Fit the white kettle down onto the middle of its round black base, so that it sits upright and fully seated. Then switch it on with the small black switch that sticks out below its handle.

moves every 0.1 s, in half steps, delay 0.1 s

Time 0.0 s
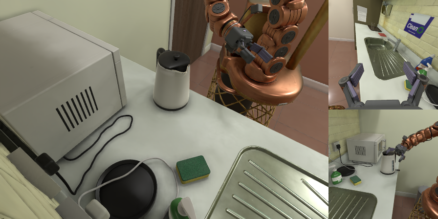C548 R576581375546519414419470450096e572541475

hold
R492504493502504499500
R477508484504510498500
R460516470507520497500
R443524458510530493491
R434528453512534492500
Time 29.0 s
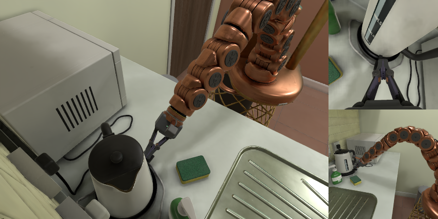C548 R491636325445567450416456533000e559553387

R502516499
R503512501
hold
R500504500
hold
hold
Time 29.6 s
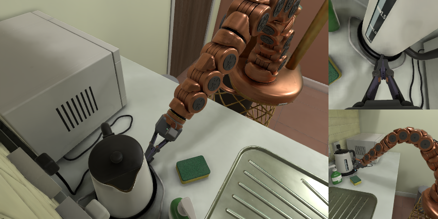C548 R492638325445567450416456532000e558555387

R503488503
R508470507500500500540
R516444517500500500540
R524428524499500498540
R534418531500500500540
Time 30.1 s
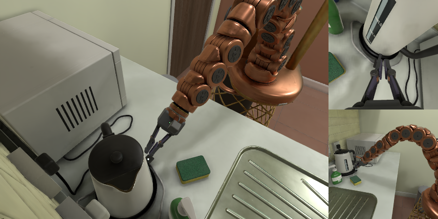C548 R494630327445567450416456532009e561550389

R539424537500500500540
R536434536502500499540
R529446531502500499540
R523462520502500499540
R516476515499500498540
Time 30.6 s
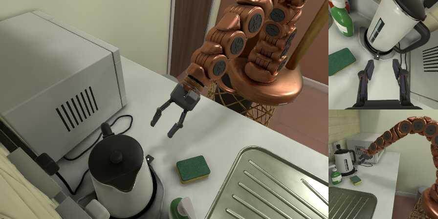C548 R503613335445567450416456532053e573536398

R508490507499500498538
hold
hold
hold
hold
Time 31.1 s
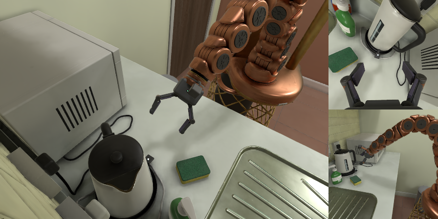C548 R504611337446567449416457532096e576533401

hold
hold
hold
hold
hold
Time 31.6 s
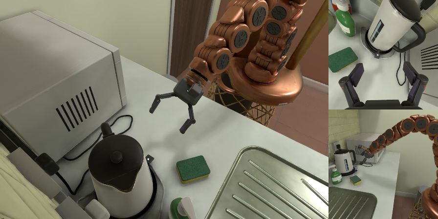C548 R504611337446567449416457532096e576533401

hold
hold
hold
hold
hold
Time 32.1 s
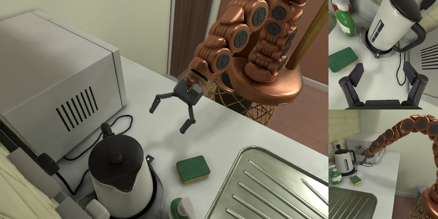C548 R504611337446567449416457532096e576533401

done
